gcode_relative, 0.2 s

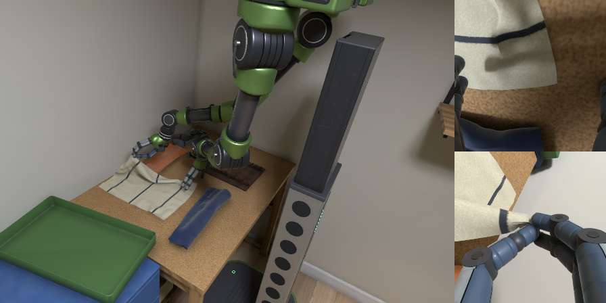R 646 88 146, 48 72 -50, 28 41 87, 0, tips 0 0 143, 12 9 146, -12 10 147. L 418 -50 29, 17 23 -96, 3 -97 -23, 126, tips 0 84 142, 12 -74 147, -12 -74 147. Base. Camera -210 935 939, 37 -77 -52, -86 -50 13

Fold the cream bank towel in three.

T1 G91 G1 X0.2 Y-0.3 Z-0.1
T2 G91 G1 X0.1 Y-1.8 Z0.4
T2 M100 (thumb) 0.0 -4.7 1.7
